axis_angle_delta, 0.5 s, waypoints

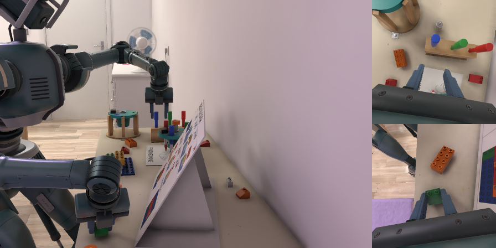R 445 -313 26, -32 46 -83, 83 56 0, 31. L 347 410 132, -11 32 -94, 94 33 0, 45. Base. Camera 831 -1033 473, -24 94 -24, 97 25 2

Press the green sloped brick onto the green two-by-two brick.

right position: -5.8 13.9 7.5; rotation: 0.63 0.31 -0.71 3.5; gripper: 0.0
left position: 0.0 0.0 0.0
base: 0.0 0.0 0.0
